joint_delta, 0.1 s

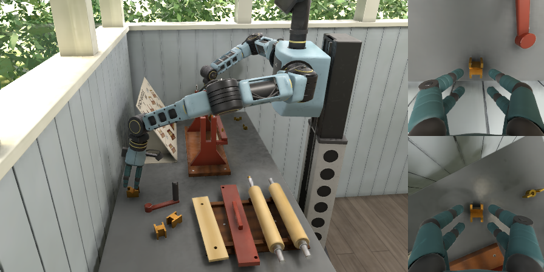R joints 98 74 -122 111 -105 78 54, 397 -398 66, -6 -23 -97, -97 25 0, 41, tips 19 -29 131, 19 29 131, -19 29 131, -19 -29 131. L joints 94 36 -124 61 -79 53 123, 631 319 66, 23 4 -97, -16 99 0, 41, tips 19 29 131, 19 -29 131, -19 -29 131, -19 29 131. Torso joints 676. Base. Camera 287 1250 705, 8 -90 -44, -100 -9 0

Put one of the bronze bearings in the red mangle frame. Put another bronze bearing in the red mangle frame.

R493498497497496491503501t500500500i500500500m500500500r500500500 L493498499497499494500501t500500500i500500500m500500500r500500500 B500500500
